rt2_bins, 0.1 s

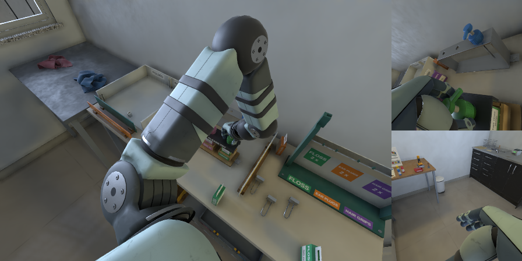R 468 -372 1325, 64 -26 -73, -57 -79 -21, 81, tips 13 -10 103, 18 89 104, 3 90 105, -11 90 102. L 445 357 945, -1 0 -100, -29 -96 1, 26, tips 13 -19 104, 18 -58 105, 3 -58 106, -10 -54 102. Base. Head 58 50. Camera 95 66 1517, 34 55 -77, 85 -53 0

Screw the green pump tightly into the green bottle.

0 128 128 128 128 128 128 0 128 128 128 128 128 128 128 128 128 128 128 128 128 128 128 128 128 96 227 128 124 126 128 130 127 128 129 127 128 128 128 128 128 128 128 128
